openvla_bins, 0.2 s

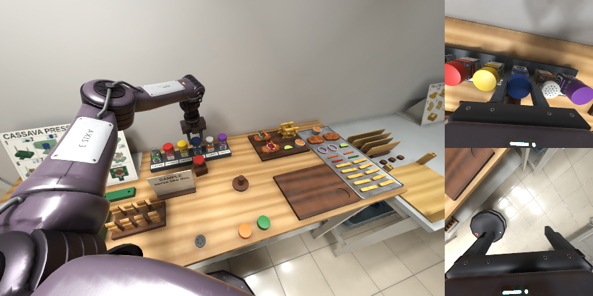R 581 227 268, 0 71 70, 94 24 -25, 110. L -136 -38 758, 0 72 70, 94 -24 25, 47. Base. Head 20 44. Camera 619, 0 -71 -70

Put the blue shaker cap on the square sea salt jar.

128 128 128 128 128 128 255 128 131 131 128 146 146 97 128 128 128 128 128
